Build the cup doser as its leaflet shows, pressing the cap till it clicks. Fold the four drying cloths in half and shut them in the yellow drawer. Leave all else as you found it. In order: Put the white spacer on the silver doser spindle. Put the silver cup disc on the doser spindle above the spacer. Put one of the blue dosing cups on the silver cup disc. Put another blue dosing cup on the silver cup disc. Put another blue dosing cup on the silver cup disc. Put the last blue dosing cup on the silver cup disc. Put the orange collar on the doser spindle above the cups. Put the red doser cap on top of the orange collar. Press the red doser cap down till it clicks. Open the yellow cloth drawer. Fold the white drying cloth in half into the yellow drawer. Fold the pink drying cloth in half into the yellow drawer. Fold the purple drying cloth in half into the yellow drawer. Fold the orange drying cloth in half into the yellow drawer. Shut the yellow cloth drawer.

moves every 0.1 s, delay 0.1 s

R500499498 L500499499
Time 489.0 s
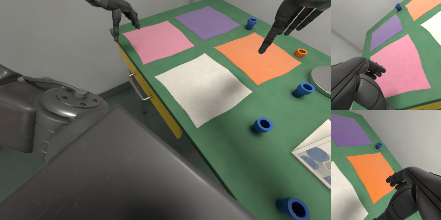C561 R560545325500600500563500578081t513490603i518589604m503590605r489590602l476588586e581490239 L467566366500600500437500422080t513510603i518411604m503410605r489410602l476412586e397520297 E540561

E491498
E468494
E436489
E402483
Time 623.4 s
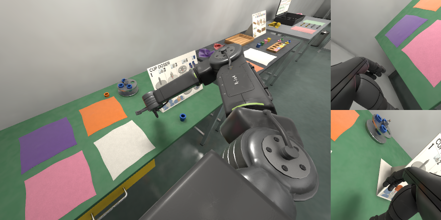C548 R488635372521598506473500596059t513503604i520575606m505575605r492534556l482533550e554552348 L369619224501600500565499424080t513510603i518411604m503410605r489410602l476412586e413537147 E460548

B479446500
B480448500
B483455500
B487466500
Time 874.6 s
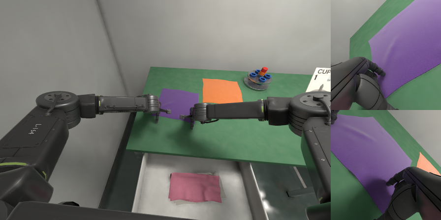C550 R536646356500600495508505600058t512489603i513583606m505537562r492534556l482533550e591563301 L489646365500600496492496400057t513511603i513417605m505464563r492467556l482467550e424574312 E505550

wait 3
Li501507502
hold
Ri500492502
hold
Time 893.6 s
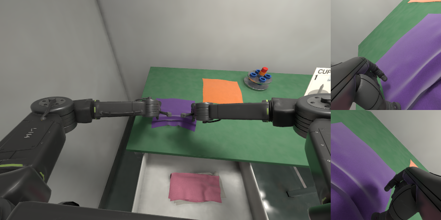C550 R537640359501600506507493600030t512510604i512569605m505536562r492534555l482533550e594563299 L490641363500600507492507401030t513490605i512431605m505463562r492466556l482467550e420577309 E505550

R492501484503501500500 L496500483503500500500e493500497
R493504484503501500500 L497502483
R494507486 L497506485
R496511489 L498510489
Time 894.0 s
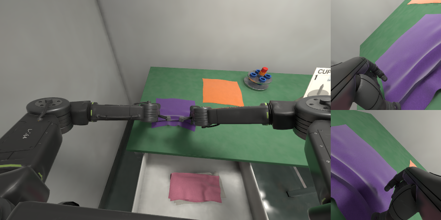C550 R535641355501600509508491599030t512510604i512569605m505536562r492534555l482533550e594565299 L489641358501600510492510401030t513490605i512431605m505463562r492466556l482467550e417577308 E505550

R498512492 L499511492
L500508496
L500505497
R500501499
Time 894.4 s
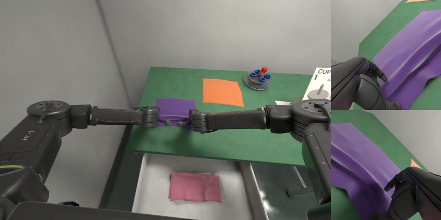C550 R534644352501599510508490599030t512510604i512569605m505536562r492534555l482533550e594567298 L489644355501600510492510401030t513490605i512431605m505463562r492466556l482467550e417579307 E505550

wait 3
R500500499
L500500499
R500501499
R500502499 L500501500
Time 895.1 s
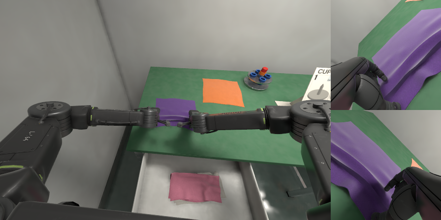C550 R534645352501599510508490599030t512510604i512569605m505536562r492534555l482533550e594568298 L489645355500600510492510401030t513490605i512431605m505463562r492466556l482467550e417579307 E505550

L500502500
R500502499
L500502499
hold
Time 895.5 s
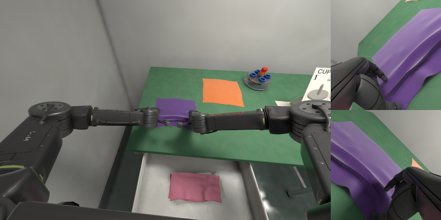C550 R534645352501599510508490599029t512510604i512569605m505536562r492534555l482533550e593568299 L489645356500600510492510401030t513490605i512431605m505463562r492466556l482467550e417580307 E505550

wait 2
R500501499t501499501 L499501498
R500501497 L499501496
R500501493 L499501493
R500502489 L499501490501500500500
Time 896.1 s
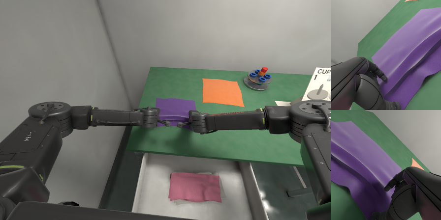C550 R534645352501599510508490599029t512511605i512569605m505536562r492534555l482533550e593568299 L489645355501600509492509401029t513489604i512431605m505463562r492466556l482467550e417580307 E505550

R499502485t501497500 L498502486
R499502482t500494500 L498502483t499505500
R499502481t500491501 L497502481t499507500
R499502480t500489501 L497502481t499509500
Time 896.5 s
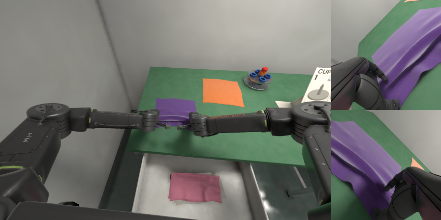C550 R534645348501599510508490599023t513517604i512569605m505536562r492534555l482533550e595568297 L488645352501599510492510401024t513484604i512431605m505463562r492466556l482467550e416580306 E505550

R499503481t499488501 L497503481t499510500
R499503482t499487500 L498503482t499511500
R499504484t499486500 L498503484t499512501
R499503486t499484500 L498503487t499513501
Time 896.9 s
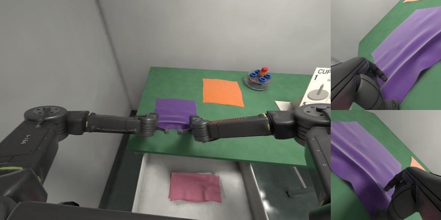C550 R533645343501599511508489599023t513516605i512569605m505536562r492534555l482533550e596569296 L488645346501599511492511401024t513485604i512431605m505463562r492466556l482467550e414581304 E505550

R499503489t499483500 L498503490t499514501
R500503492t499482499 Lt500515500
Rt499482499 Lt500516500
Rt499481499 Lt500517500
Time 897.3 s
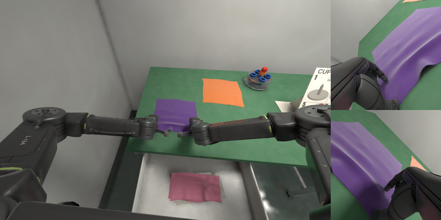C550 R533645341501599511508489599025t513515605i512569605m505536562r492534555l482533550e597569296 L487645344501599510492511401024t512485604i512431605m505463562r492466556l482467550e413582304 E505550

L500503496t500518500
Rt499482499
Lt499519499
Rt500483498 Lt500519499
hold
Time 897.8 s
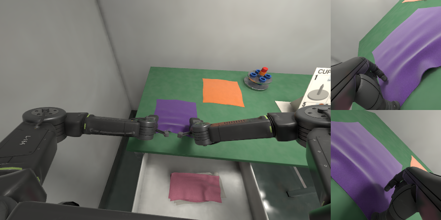C550 R533645340501599510508490599030t513510604i512569605m505536562r492534555l482533550e597569296 L487645344501599510492510401028t512488605i512431605m505463562r492466556l482467550e413582304 E505550

hold
Rt500488499 Lt500517498
Rt500491499
Rt500492499
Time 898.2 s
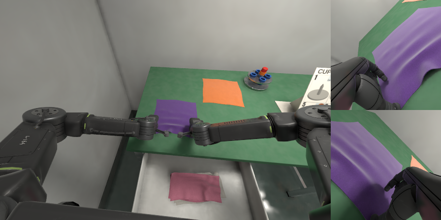C550 R533645340501599510508490599032t513507604i512569605m505536562r492534555l482533550e597569296 L487645344501599510492510401031t512491604i512431605m505463562r492466556l482467550e413582304 E505550

Rt501494499 Lt501514499
Rt501495499 Lt501512499
Lt501510499
hold
Lt502508499
Rt500495500 Lt502507499
R499501498 L499502497t502506499
R500496499t500496500 L500497499t502505499
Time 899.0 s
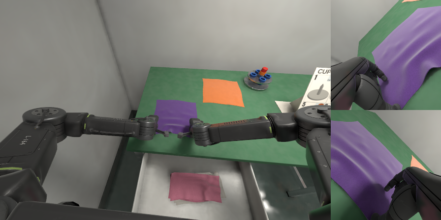C550 R533646340501599510508490599031t513508602i512569605m505536562r492534555l482533550e597570296 L487645344500599510492510401032t512492603i512431605m505463562r492466556l482467550e413582304 E505550

R500491501 L500492501
R501487505500499500500t500498500 L501488505500500500500t501503500
R502487509499499500500t500504502 L502487510499500500500t499496502
R503491515497500501500t500505502 L503491516497501500500t498494502
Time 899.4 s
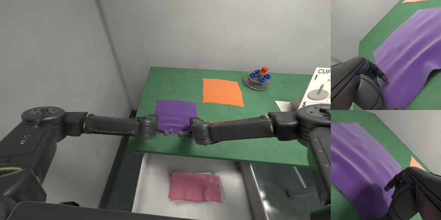C550 R533643340501599510508490599035t513505602i512569605m505536562r492534555l482533550e597568296 L487644344500600510492510401036t514496602i512431605m505463562r492466556l482467550e413581304 E505550

R504495521496501501500t500505502 L504495522496501500500
R505498526495501501500t500502501 L505498527495501500500e513491510
R506499529495501500500 L506499531495501500500e515491511
R506499531495501500500 L507499533495501500500t500499500e517492511
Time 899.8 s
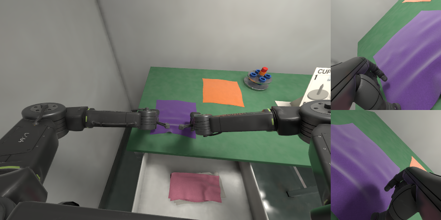C550 R534642347500600506508494599030t513510604i512569605m505536562r492534555l482533550e597566297 L488642351500600506491506401030t512491604i512431605m505463562r492466556l482467550e415579306 E505550

R506499531496500500500 L506499532496501500500e518494510
R505500527497500501500 L506499528497500500500
R503500521498500501500 L504499522498500500500
R502499512 L502500513
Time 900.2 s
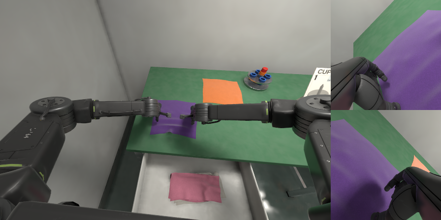C550 R536642357500600500509500600030t513510605i512569605m505536562r492534555l482533550e593564299 L490642361500600500490500400030t512490604i512431605m505463562r492466556l482467550e420577309 E505550

R501499505
R500499501500500500500 L500499501500500500500
L500499499
hold
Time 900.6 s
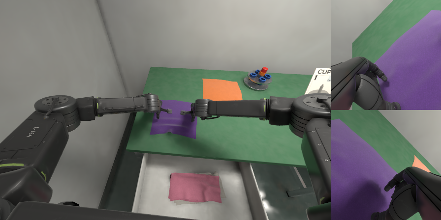C550 R537642360500600499509501600030t513510605i512569605m505536562r492534555l482533550e592564300 L491642365500600499490499400029t512490604i512431605m505463562r492466556l482467550e422576310 E505550

hold
R500502499 L500502499
R500505499 L500505500
R500508500 L500508501
R500510501500501499500 L500510502
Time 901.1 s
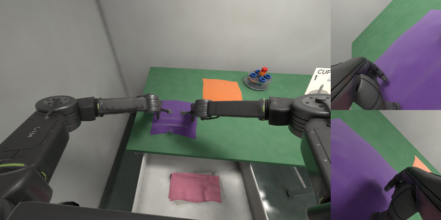C550 R537643360500600499509501600030t513510605i512569605m505536562r492534555l482533550e592564300 L491643365500600499490499400029t512490604i512431605m505463562r492466556l482467550e422577310 E505550

R500509501 L500509501
R500505500
hold
hold
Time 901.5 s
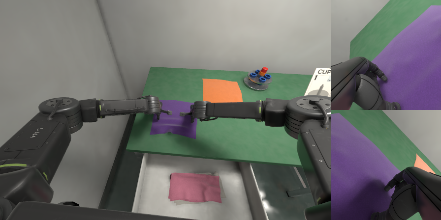C550 R537646361500600499510501600030t513510605i512569605m505536562r492534555l482533550e591566300 L491646365500600499490499400029t512490604i512431605m505463562r492466556l482467550e423578310 E505550

hold
R500500499 L500500499
R500501499 L499501499
R500502499 L499502499
R500503499 L499503499
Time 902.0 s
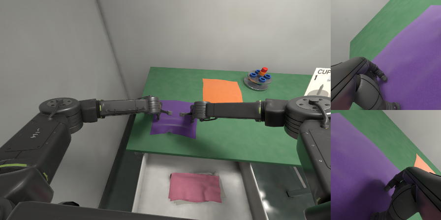C550 R537646361501600499510501600030t513510605i512569605m505536562r492534555l482533550e591566300 L491646365500600499490499400029t512490604i512432605m505463562r492466556l482467550e424579310 E505550

R500504499 L500503499
R500503499
hold
hold
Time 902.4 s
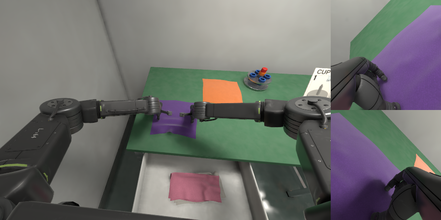C550 R537646361501600500510500600030t513510605i512569605m505536562r492534555l482533550e590567301 L491646366500600500490500400030t512490604i512432605m505463562r492466556l482467550e424579311 E505550

Ri501500500
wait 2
Rt500503500i500496500 Lt501497500i501504500
Rt500509500i500491500 Lt500491500i500509500
Rt500512500i500488500 Lt500488500i500512500
Ri500493500 Lt500489500i500509500
R500503498t500512500i501501500 Li501501500
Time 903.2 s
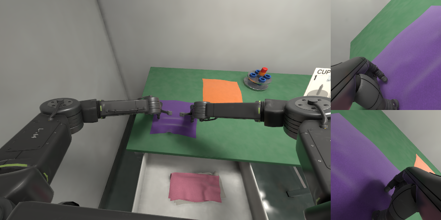C550 R537646361500600500510500600024t512514605i512566606m505536562r492534555l482533550e590567301 L491646366500600500490500400021t512482605i512434606m505463562r492466556l482467550e424579310 E505550

Rt500505499i501493499 Lt501495499i502510499r500500499
Rt501512497i502485498m500500498r500500498l500500498 Lt501489497i502518497m500500497r500500497l501500498
R500502500t502518495i503479496m500500497 Lt502485495i503523495
R500502499t502518495i503480495r500500497l501500498 Lt501487496i502521495r500500498
